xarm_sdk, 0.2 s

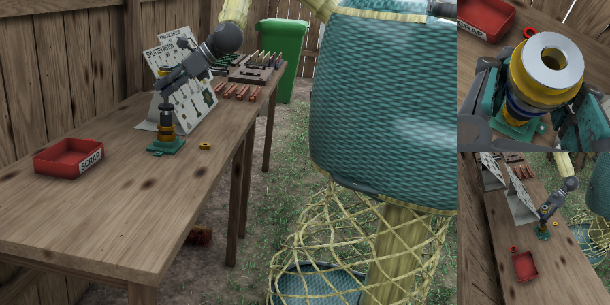R 590 220 993, 69 33 -64, 43 -90 -1, 48. Base. Camera -53 1209 1304, 36 -84 -40, -91 -42 6
arm.set_servo_cartesian([590.3, 219.8, 992.8, -179.5, -50.1, 24.9])
arm.set_gripper_position(365)
base.move(0.0, 0.0, 0.0)

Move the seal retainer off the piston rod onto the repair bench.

arm.set_servo_cartesian([589.6, 220.2, 988.7, -179.6, -50.2, 24.9])
arm.set_gripper_position(293)
base.move(0.1, 0.0, 0.0)
